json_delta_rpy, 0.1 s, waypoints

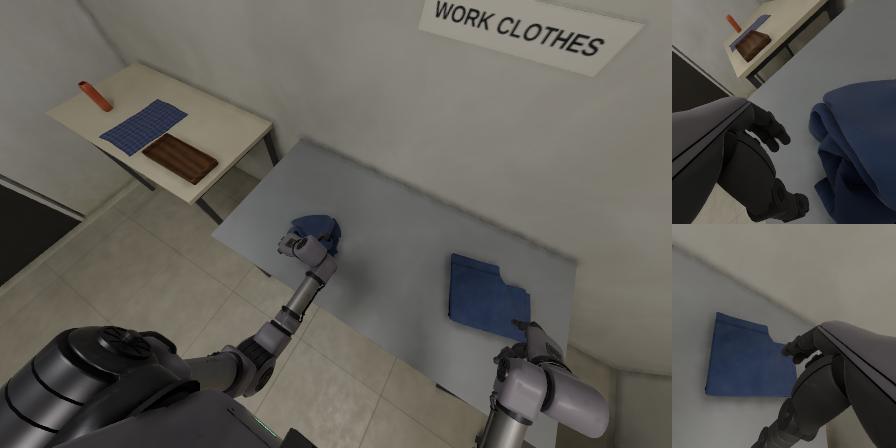R 440 -361 273, 0 0 -100, 97 -26 0, 96, tips 15 -12 123, 26 105 124, 5 106 125, -16 106 122, -40 102 103. L 398 317 116, 0 0 -100, -13 -99 0, 60, tips 15 -9 124, 24 -84 126, 5 -85 125, -14 -85 122, -36 -85 109. Base. Head 31 63. Camera 214 33 935, 39 23 -89, 52 -85 0

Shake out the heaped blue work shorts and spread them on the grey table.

{"right": {"position": {"x": -0.1, "y": 0.2, "z": -0.1}, "thumb": {"thumb_x": 0.0, "thumb_y": 0.1, "thumb_z": 0.0}, "index": {"index_x": 0.0, "index_y": -0.1, "index_z": 0.0}, "middle": {"middle_x": 0.0, "middle_y": -0.1, "middle_z": 0.0}, "ring": {"ring_x": 0.0, "ring_y": -0.1, "ring_z": 0.0}, "little": {"little_x": 0.0, "little_y": -0.1, "little_z": 0.0}}, "left": {"position": {"x": -2.1, "y": -5.5, "z": -9.7}, "rotation": {"roll": 0.0, "pitch": -0.1, "yaw": 4.9}, "thumb": {"thumb_x": -0.1, "thumb_y": 0.3, "thumb_z": 0.0}, "index": {"index_x": -0.1, "index_y": 0.1, "index_z": 0.0}, "middle": {"middle_x": 0.0, "middle_y": -0.1, "middle_z": -0.1}, "ring": {"ring_x": -0.1, "ring_y": 0.2, "ring_z": 0.0}, "little": {"little_x": -0.5, "little_y": -0.8, "little_z": 0.2}}, "base": {"forward": -0.6, "left": 0.0, "turn_left": 0.0}}
